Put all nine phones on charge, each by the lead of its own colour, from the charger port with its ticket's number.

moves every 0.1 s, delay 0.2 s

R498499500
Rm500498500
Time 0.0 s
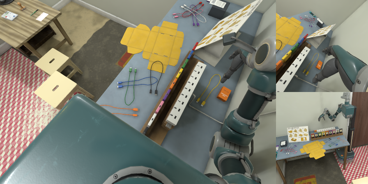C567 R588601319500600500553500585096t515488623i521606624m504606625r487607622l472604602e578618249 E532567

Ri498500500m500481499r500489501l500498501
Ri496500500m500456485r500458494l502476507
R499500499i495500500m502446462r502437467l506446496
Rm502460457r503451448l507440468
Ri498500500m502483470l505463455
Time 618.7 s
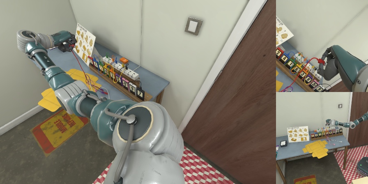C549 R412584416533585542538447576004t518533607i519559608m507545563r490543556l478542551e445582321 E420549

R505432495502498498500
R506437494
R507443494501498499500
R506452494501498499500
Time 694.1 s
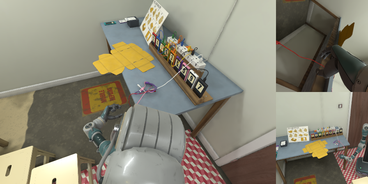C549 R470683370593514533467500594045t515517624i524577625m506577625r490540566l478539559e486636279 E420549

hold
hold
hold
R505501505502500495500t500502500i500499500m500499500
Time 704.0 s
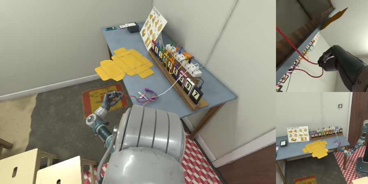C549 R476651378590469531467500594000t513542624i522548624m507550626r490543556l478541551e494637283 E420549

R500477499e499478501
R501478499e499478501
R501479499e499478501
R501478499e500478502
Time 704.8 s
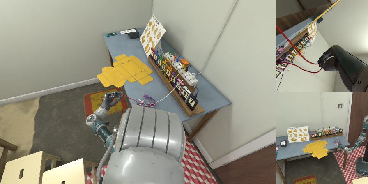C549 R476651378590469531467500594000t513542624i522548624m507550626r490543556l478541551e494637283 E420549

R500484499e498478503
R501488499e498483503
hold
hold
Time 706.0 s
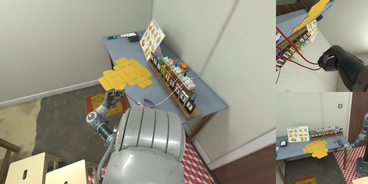C549 R480645379593478530470500595000t513542624i522548624m507550626r490543556l478541551e498638283 E420549

R528450518495505518500e514497522
R528447521495506519500e499496521
R526446522496506518500
R522443521498504516500
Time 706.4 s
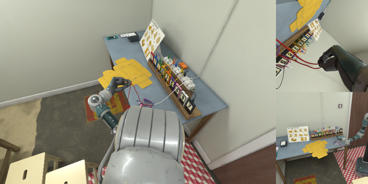C549 R489629385597500525475500597000t513542624i522548624m507550626r490543556l478541551e505637289 E420549

R518441519499503513500
R513442516499501511500
R509445514500501509500
R507451512501500507500e485482533
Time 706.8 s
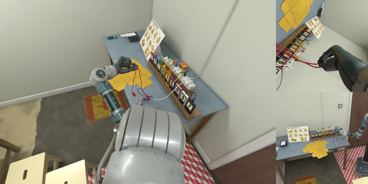C549 R498604395595524519480499598000t513542624i522548624m507550626r490543556l478541551e496632303 E420549

R506458510501500505500e489482530
R506467507500500504500
R504474505500500503500
R503485502
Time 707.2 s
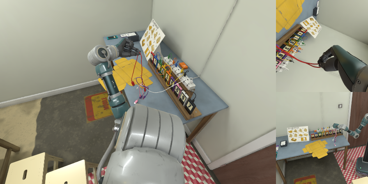C549 R500587400593532519481497598000t513542624i522548624m507550626r490543556l478541551e490625314 E420549

hold
R501499498
hold
hold
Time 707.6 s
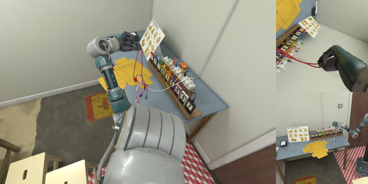C549 R501584401592534519481497598000t513542624i522548624m507550626r490543556l478541551e489623317 E420549

hold
hold
hold
hold
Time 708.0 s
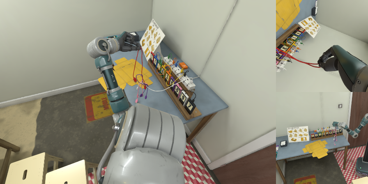C549 R501584400592533519481497598000t513542624i522548624m507550626r490543556l478541551e489624317 E420549

hold
hold
hold
hold
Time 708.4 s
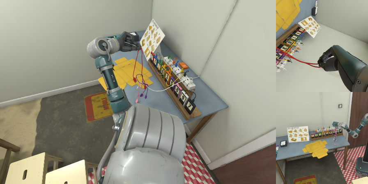C549 R501584400592533519481497598000t513542624i522548624m507550626r490543556l478541551e489624317 E420549

hold
hold
hold
hold
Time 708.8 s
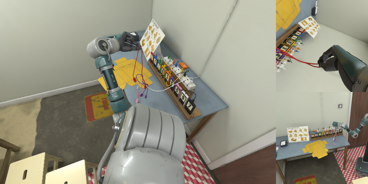C549 R501584400592533519481497598000t513542624i522548624m507550626r490543556l478541551e489624317 E420549

hold
hold
hold
hold
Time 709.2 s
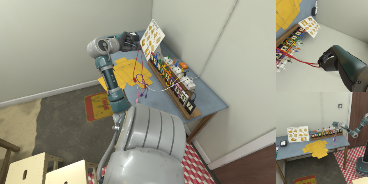C549 R501584400592533519481497598000t513542624i522548624m507550626r490543556l478541551e489624317 E420549

R502492497502495503500t510546469i495480489m496475483
R504486495503489506500t510548468i494479488m496474482
R506478492505483510500t510548467
R507473491506479512500
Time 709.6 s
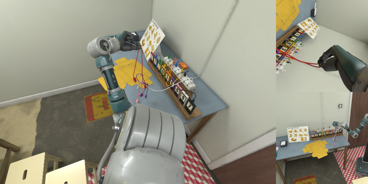C549 R501581400589537526474494596000t513542624i523547624m507550626r490543556l478541551e489624316 E420549

R507468490509475514500
R508465490510473516500
R507463489511473520500
R504463490510475523500
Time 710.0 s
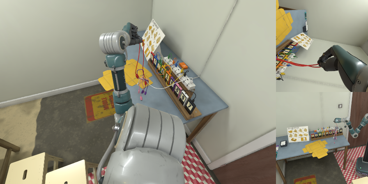C549 R503570398566548558446476581000t513542624i523546624m507550626r490543556l478541551e489624317 E420549

R500465490508478527500
R496467491506482530500i494482489
R492470492502486533500
R488473493498489535500
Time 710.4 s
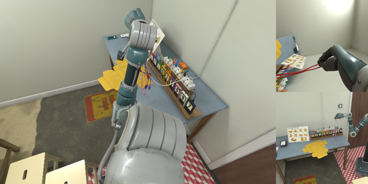C549 R501556396524556579439445557000t513543624i523545623m507550626r490543556l478541551e483615326 E420549

R486475494494491535500
R485478494491493535500
R485481495490494533500
R486483495490495530500
